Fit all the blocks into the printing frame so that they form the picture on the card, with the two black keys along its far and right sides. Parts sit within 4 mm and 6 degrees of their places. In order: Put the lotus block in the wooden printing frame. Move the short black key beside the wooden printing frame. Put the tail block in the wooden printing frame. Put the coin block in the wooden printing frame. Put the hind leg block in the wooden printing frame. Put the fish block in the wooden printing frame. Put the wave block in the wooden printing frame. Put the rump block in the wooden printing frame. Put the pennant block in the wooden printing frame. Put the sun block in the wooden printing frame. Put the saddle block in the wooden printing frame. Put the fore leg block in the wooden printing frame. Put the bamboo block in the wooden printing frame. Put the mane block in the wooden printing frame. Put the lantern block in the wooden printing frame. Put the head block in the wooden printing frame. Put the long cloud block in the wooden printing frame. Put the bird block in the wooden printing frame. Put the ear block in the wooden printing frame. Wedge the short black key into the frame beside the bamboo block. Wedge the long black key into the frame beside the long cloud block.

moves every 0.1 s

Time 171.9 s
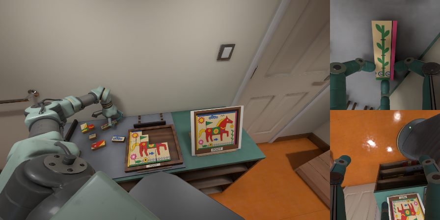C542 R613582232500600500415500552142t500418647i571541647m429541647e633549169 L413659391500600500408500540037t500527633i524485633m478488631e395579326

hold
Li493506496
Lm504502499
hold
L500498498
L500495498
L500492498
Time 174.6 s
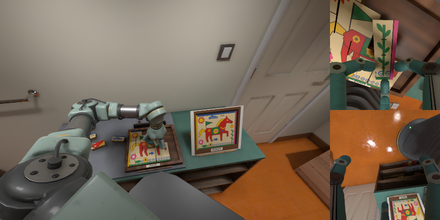C542 R613582232500600500415500552142t500418647i571541647m429541647e632549170 L493647341500600500548500588037t500527633i525486633m479488631e420588340

L558498463500535500500
L551499467500531500500
L538499475500523499500
L525499483500515500500t500494496m501501500
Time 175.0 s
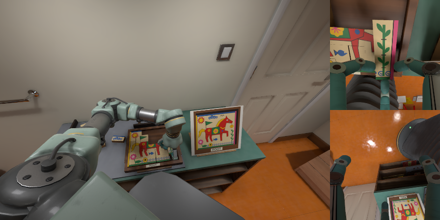C542 R613582232500600500415500552142t500418647i571541647m429541647e632549169 L509647330500600500575500566037t500527633i525486633m479488631e440590346

L511499491500507500500
hold
L499499499
L499499500500500499500
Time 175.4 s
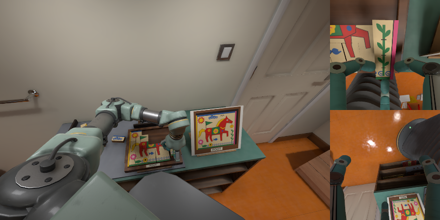C542 R613582232500600500415500552142t500418647i571541647m429541647e632549169 L512647329499600500578500563037t500527633i524486632m479488632e444590346

hold
hold
L499500499500499500500
L499502498
